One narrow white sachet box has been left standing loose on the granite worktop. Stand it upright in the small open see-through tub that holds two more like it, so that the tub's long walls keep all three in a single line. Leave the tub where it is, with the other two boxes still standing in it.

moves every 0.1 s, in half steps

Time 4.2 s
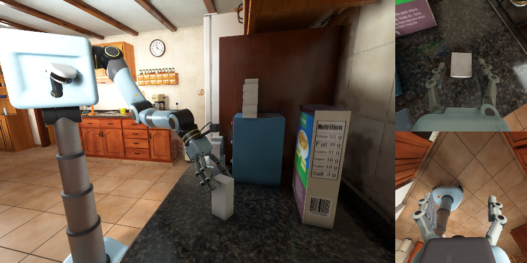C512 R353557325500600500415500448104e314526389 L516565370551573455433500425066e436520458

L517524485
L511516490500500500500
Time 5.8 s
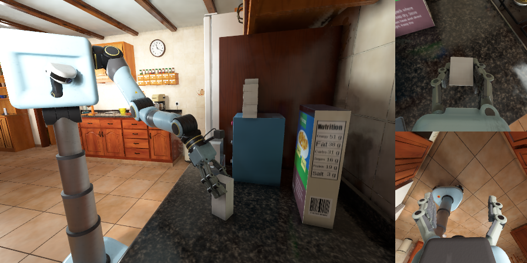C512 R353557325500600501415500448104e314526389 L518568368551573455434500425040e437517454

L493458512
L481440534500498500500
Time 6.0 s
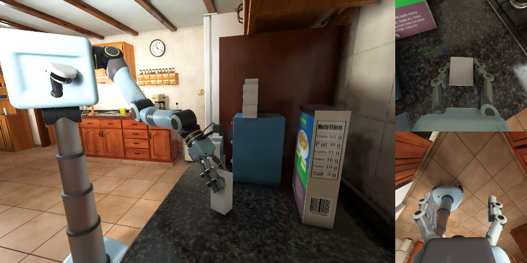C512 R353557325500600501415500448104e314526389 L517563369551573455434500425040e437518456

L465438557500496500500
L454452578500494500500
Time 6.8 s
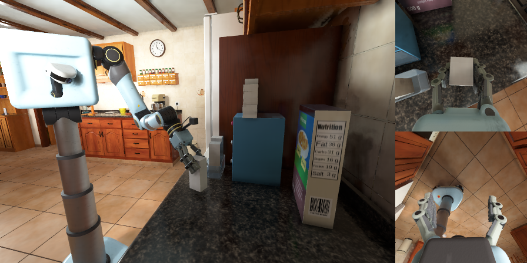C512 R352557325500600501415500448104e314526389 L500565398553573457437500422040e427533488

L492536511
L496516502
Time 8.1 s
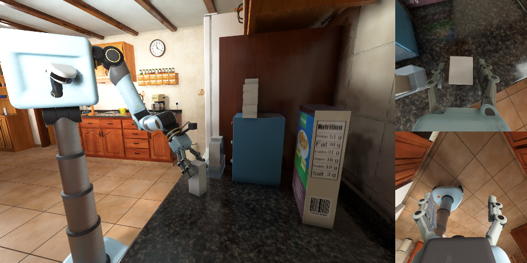C512 R353557325500600501415500448104e314526389 L499567399554573458438500421066e426534490

L478470515500488500500
L478470513501476502500
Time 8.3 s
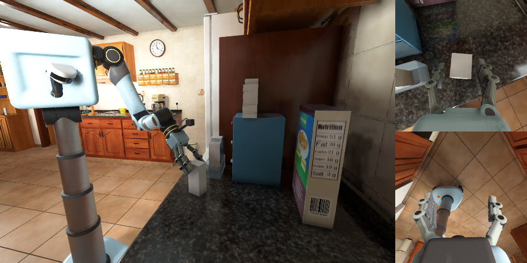C512 R353557325500600501415500448104e314526389 L497564401556573461442500418066e424535491

L478472509501466502500
L479472503501462502500
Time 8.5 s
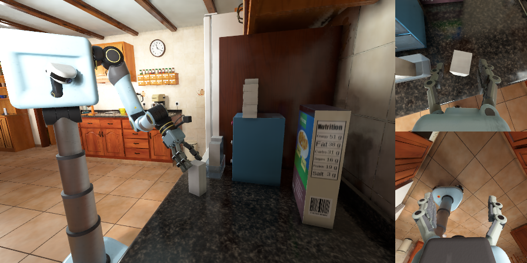C512 R353557325500600501415500448104e314526389 L494561401559574468453500412078e421536488

L479474502501460502500
L478474500501460502500
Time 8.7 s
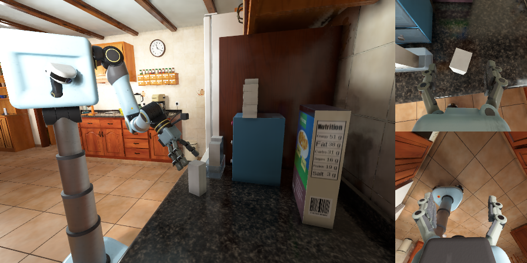C512 R353557325500600501415500448104e314526389 L492559402563574477465500406104e418537483

L478476495501460502500
L479478493501460502500
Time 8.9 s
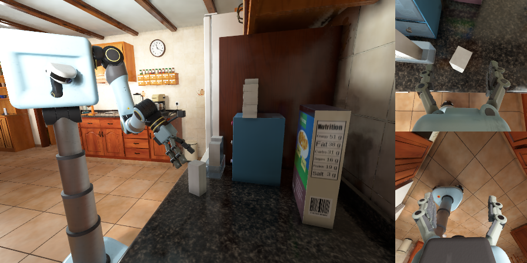C512 R353557325500600500415500448104e314526389 L490557401565575485479499402104e414537477

L481482489502460504500
L487488486502460504500
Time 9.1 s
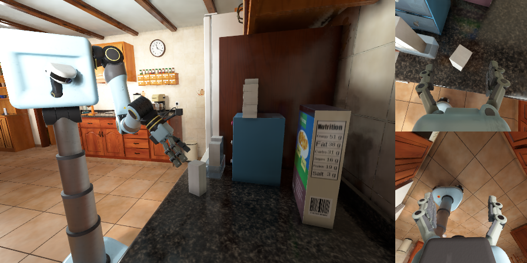C512 R352557325500600500415500448104e314526389 L488555400565576495493500400104e411536470

L495492485501460502500
L497496486501460502500
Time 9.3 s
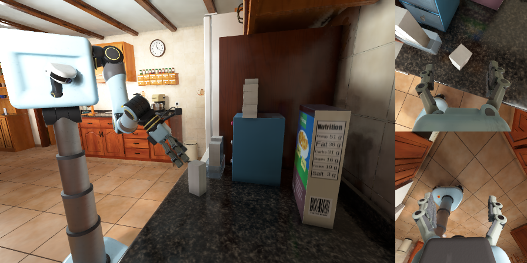C512 R352557325500600500415500448104e314526389 L488555398565576504507500400104e410534463

L500498487501462502500
L502498486499462503500
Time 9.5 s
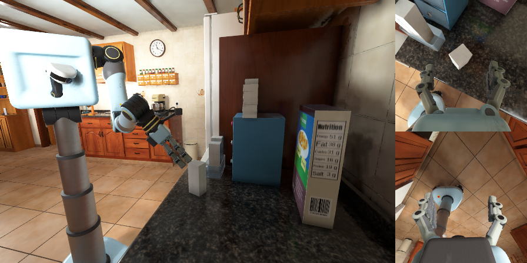C512 R353557325500600500415500448104e314526389 L488555397563576513520500402104e411531457

L502498486499462503500
L504498485499462503500
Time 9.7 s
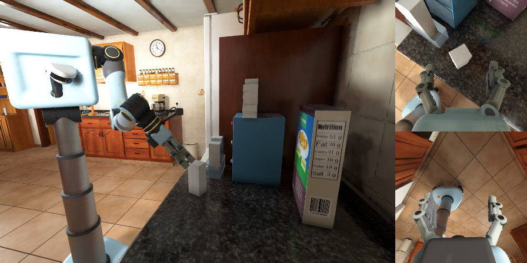C512 R353557325500600500415500448104e314526389 L488555396560577522534500406104e413528451

L505500487498462501500
L506500486498462501500
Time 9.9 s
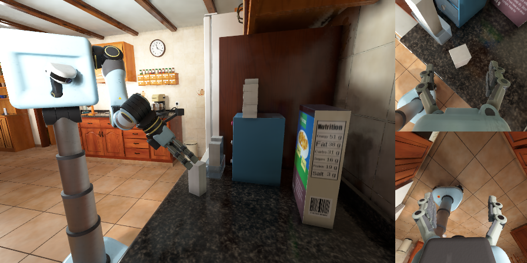C512 R353557325500600500415500448104e314526389 L489555394556577530547500412104e416523446

L505500488499462503500
L507498488499462503500
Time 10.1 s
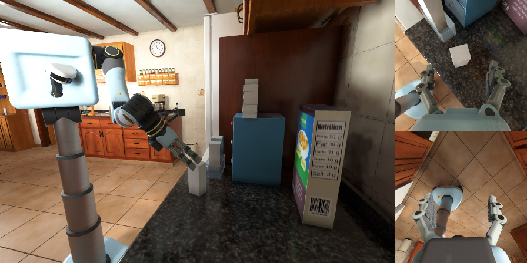C512 R353557325500600500415500448104e314526389 L490555393551578537559500419104e419518441

L508498489496464502500
L508498489496466502500
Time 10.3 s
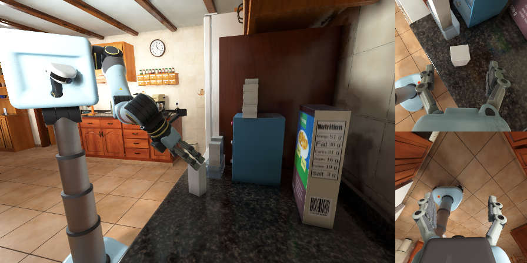C512 R353557325500600500415500448104e314526389 L491555392545578543569500428104e423512437

L507498492498472501500
L505498493498480501500
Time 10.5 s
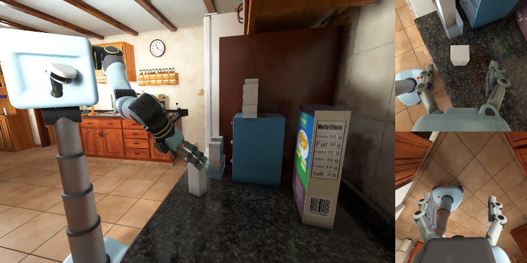C512 R353557325500600500415500448104e314526389 L491555391541578547576500435104e426506433

L503498496498488501500
hold
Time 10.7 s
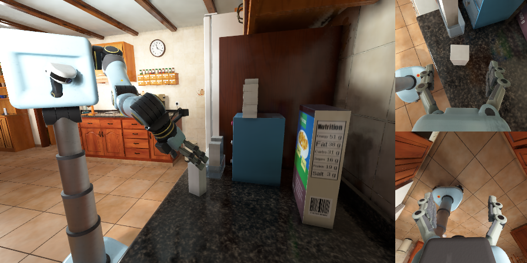C512 R353557325500600501415500448104e314526389 L492555391539579548578500438104e428503431

hold
hold
L505512511500500500470
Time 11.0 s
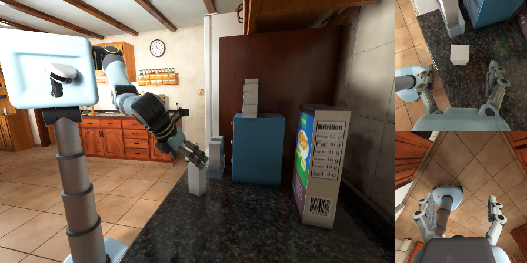C512 R353557325500600501415500448104e314526389 L492555391539579548578500438104e428503431

L511526522502500499500
L518540533
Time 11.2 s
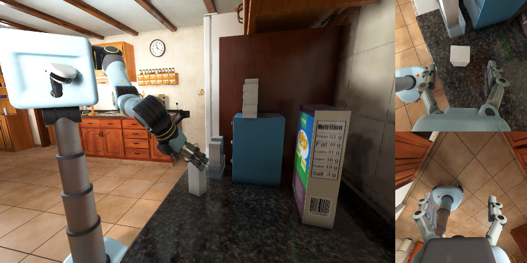C512 R352557325500600501415500448104e314526389 L493557393539578549578500438094e428504432

L522546536502500499500
L520544532502500499500
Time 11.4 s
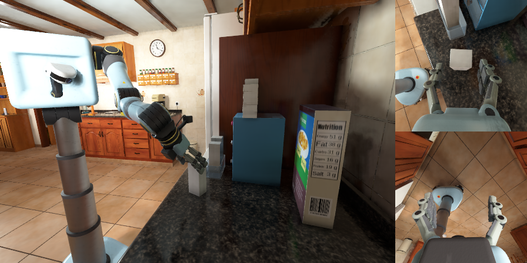C512 R353557325500600501415500448104e314526389 L495562397539578549578500438074e429505434

L516534523502500499490
L511524514
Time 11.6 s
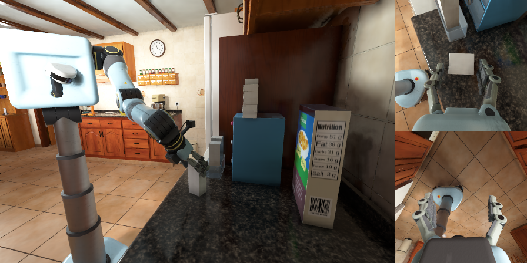C512 R353557325500600501415500448104e314526389 L497566399539577550578501438068e431506435

L508516512
L505508506
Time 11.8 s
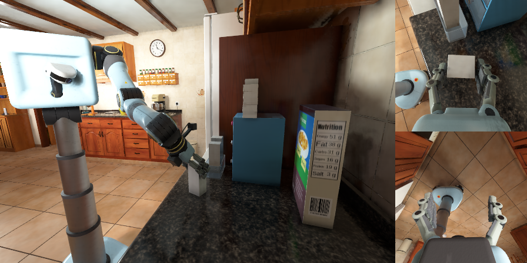C512 R353557325500600501415500448104e314526389 L498568400539577550578501438064e431505436

hold
hold
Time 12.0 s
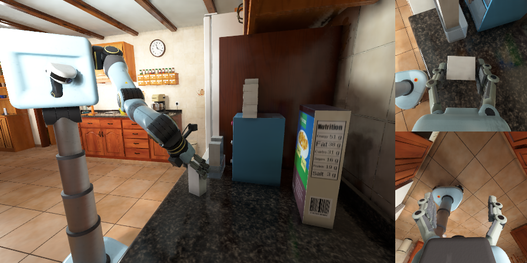C512 R353557325500600501415500448104e314526389 L498568401539577550578501438064e431505436

L498498501498500501476
hold
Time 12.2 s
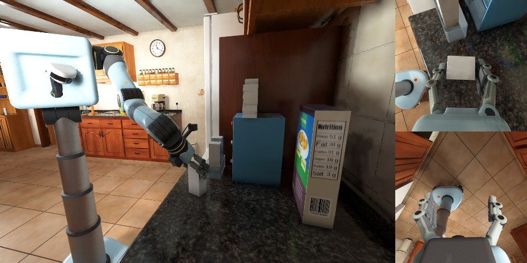C512 R353557325500600501415500448104e314526389 L498568400539578550578501438062e431506436

hold
hold
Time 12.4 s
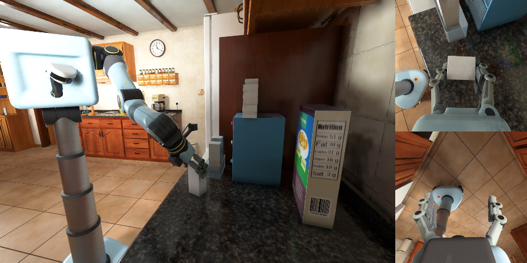C512 R353557325500600501415500448104e314526389 L498568401539578549578500438049e431506436

hold
hold
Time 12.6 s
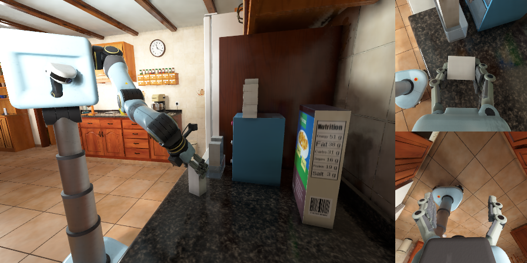C512 R353557325500600501415500448104e314526389 L498568401539578549578500438048e431506436

hold
L500500500500500500490
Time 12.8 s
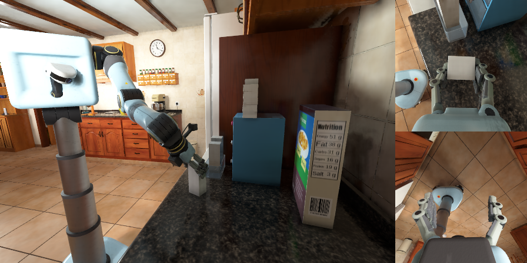C512 R353557325500600501415500448104e314526389 L498568401539578549578500438047e431506436

hold
hold
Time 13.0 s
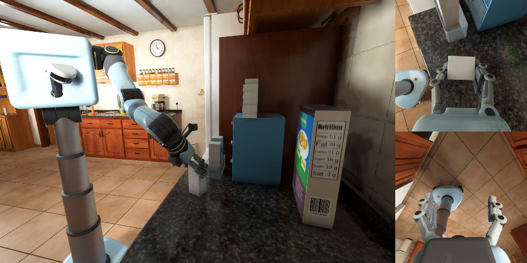C512 R353557325500600501415500448104e314526389 L498568400539578549578501438047e431506436

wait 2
L499482503
L502460504
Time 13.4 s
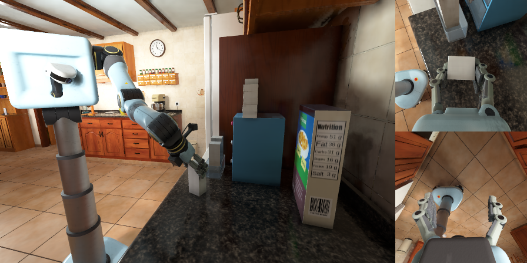C512 R353557325500600501415500448104e314526389 L498567401539578549578501438047e431507437

L505434511499494498500
L511418519502486499500
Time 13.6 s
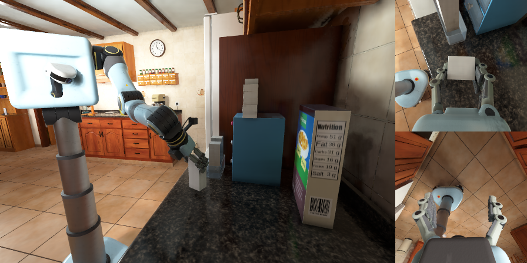C512 R353557325500600501415500448104e314526389 L499561401538578549579500439047e431508438

L525420537502478499500
L539428552502472499500
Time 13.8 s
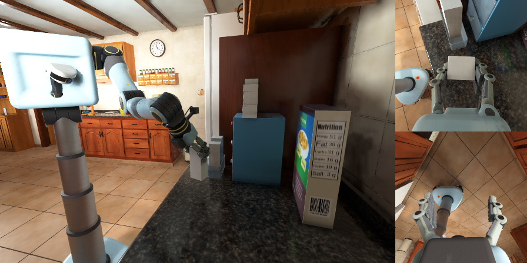C512 R352557325500600501415500448104e314526389 L501552404535578552583500444047e434507439

L548454572500470500500
L553476581501468502500
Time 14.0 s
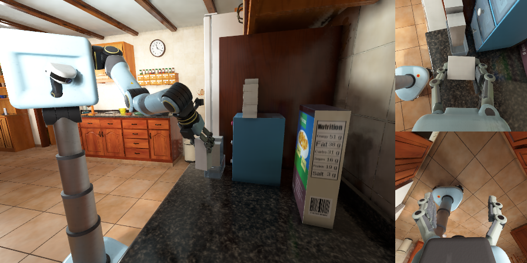C512 R353557325500600501415500448104e314526389 L506547411530578555588499453047e439505441

L546500585501470502500
L537508576500472500500
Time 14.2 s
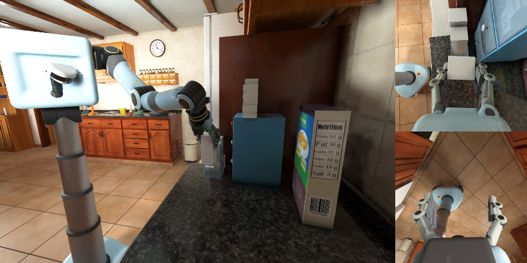C512 R353557325500600501415500448104e314526389 L511547419523578558593501463047e444503445

L523510560499482498500
L513504540
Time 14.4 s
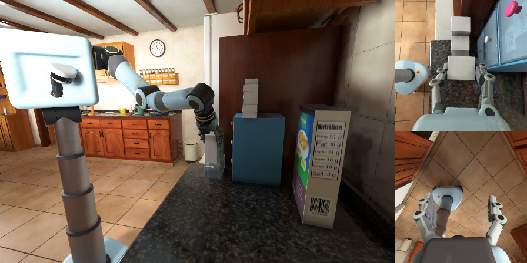C512 R353557325500600501415500448104e314526389 L514548426518578560596500471047e447503448

L503502521502498499500
L502500508
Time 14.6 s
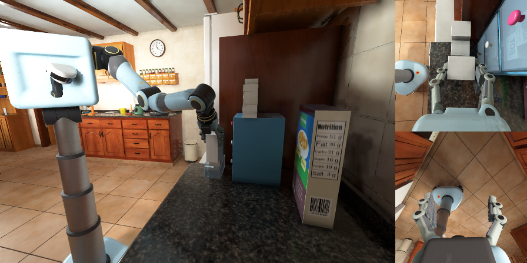C512 R353557325500600501415500448104e314526389 L514548429518578560596500471047e447505450

hold
hold
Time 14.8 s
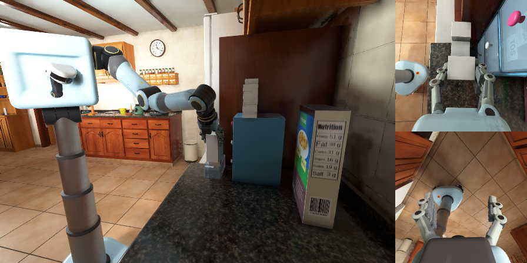C512 R353557325500600501415500448104e314526389 L515549429518577561596500472047e448504450

L498502510
L497508517
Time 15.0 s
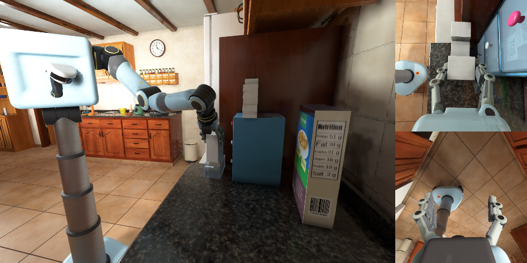C512 R353557325500600501415500448104e314526389 L515549429518578561596500471047e448505451

L499516516
L500522509
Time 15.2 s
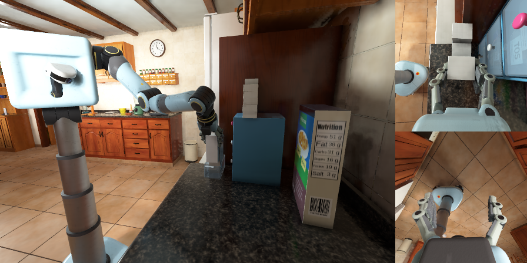C512 R353557325500600501415500448104e314526389 L515550431518578560596500471047e447507452

L501526502
L499530498
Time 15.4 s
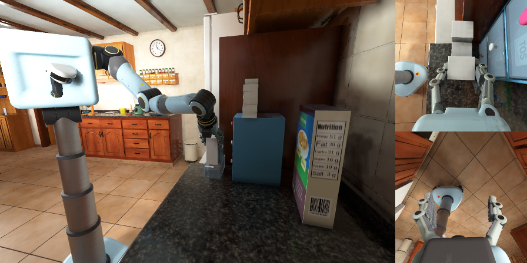C512 R353557325500600501415500448104e314526389 L515553431518577561596500472047e447507452

L499534498
L500540500498502501500
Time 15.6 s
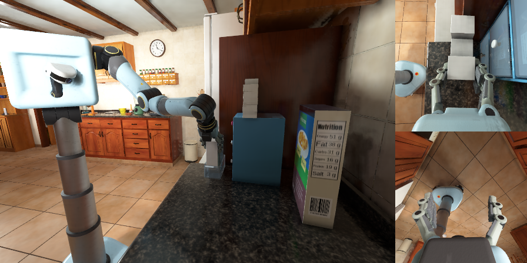C512 R353557325500600501415500448104e314526389 L515557431518577561596500472047e447506452

L500546500
L500546500
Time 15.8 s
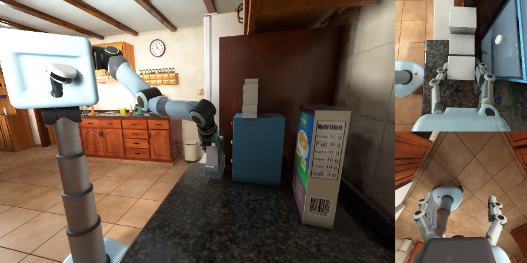C512 R353557325500600501415500448104e314526389 L515561431518578560596501471047e447505451

L500536500
L500522500
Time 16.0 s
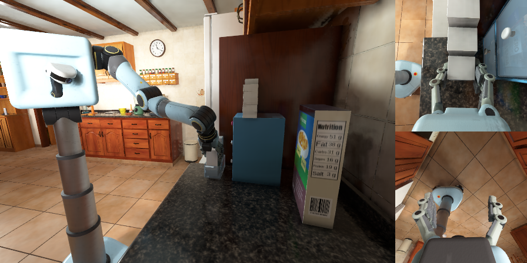C512 R353557325500600501415500448104e314526389 L515566431518578561596501471047e447504449

hold
L498502501
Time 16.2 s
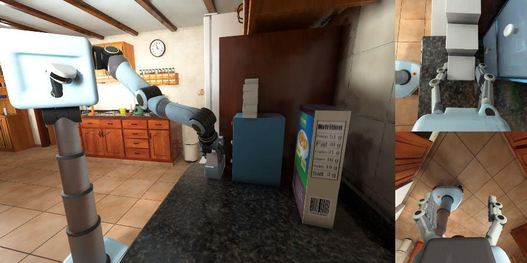C512 R353557325500600501415500448104e314526389 L515567431518578560596500471047e447504449

hold
hold
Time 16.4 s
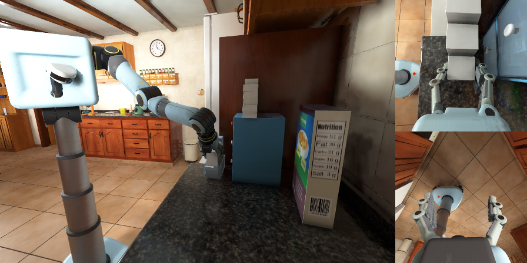C512 R353557325500600501415500448104e314526389 L515567431518578560596500471047e447504449

L498502501500500500525
hold
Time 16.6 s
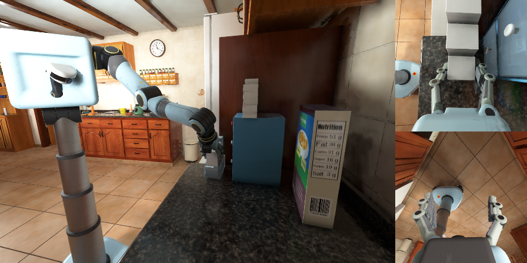C512 R353557325500600501415500448104e314526389 L515567431518578560596500471051e447504449

hold
hold
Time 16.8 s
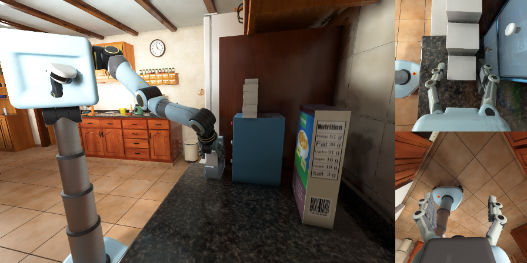C512 R353557325500600501415500448104e314526389 L515567431518578560596500471073e447504449

L500498500
hold
L499488494
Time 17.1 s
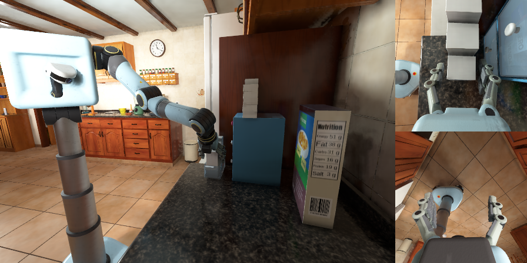C512 R353557325500600501415500448104e314526389 L515567431518578560596500471072e447504449

L495474485
L490452469
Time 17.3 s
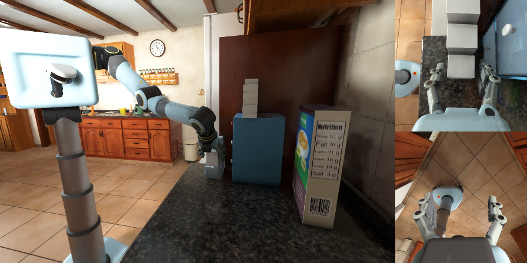C512 R353557325500600501415500448104e314526389 L514565430518578560596500471072e447504449

L486432458
L484420450
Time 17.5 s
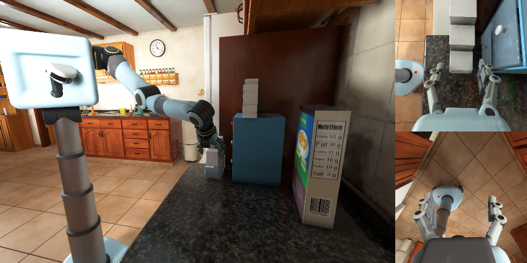C512 R353557325500600501415500448104e314526389 L513559425518578560596500471072e446503447

L484420450
L486432458
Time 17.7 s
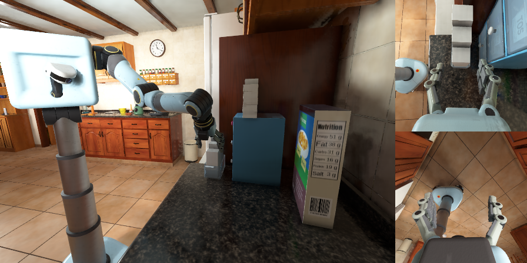C512 R353557325500600501415500448104e314526389 L511550420518578560596500471072e446500443

L491448467
L495468480
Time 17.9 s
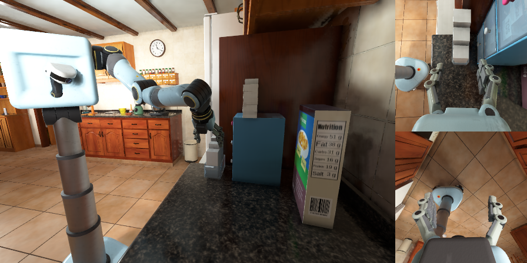C512 R353557325500600501415500448104e314526389 L510545416518578560596500471072e445497441

hold
hold
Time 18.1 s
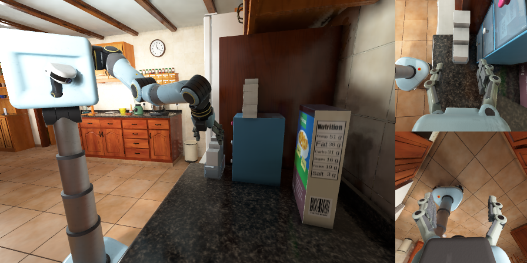C512 R353557325500600501415500448104e314526389 L510543415518578560596500471072e445495439

L499500503
hold
